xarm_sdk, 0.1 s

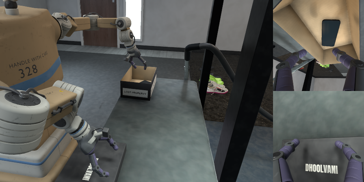R 405 -129 194, 51 18 -84, -4 -97 -23, 87, tips 0 -55 146, 0 49 147. L 388 617 273, 32 33 -89, -87 48 -14, 62, tips 0 42 146, 0 -37 147. Camera 574 -642 719, -15 89 -44, 99 17 2
right.set_servo_cartesian([404.8, -128.5, 194.1, -164.4, -29.4, -10.3])
right.set_gripper_position(585)
right.move_thumb(0.0, -54.9, 146.1)
right.move_index(0.0, 48.5, 146.6)
left.set_servo_cartesian([388.0, 617.1, 273.2, -171.3, 25.8, -115.2])
left.set_gripper_position(421)
left.move_thumb(0.0, 42.0, 146.1)
left.move_index(0.0, -37.1, 146.8)

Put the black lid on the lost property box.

right.set_servo_cartesian([380.8, -133.3, 198.7, -156.6, -26.4, -14.9])
right.set_gripper_position(472)
right.move_thumb(0.0, -47.4, 146.1)
right.move_index(0.0, 36.9, 146.6)
left.set_servo_cartesian([389.0, 580.7, 278.1, -166.1, 19.3, -119.7])
left.set_gripper_position(386)
left.move_thumb(0.0, 39.0, 145.1)
left.move_index(0.0, -29.6, 145.8)
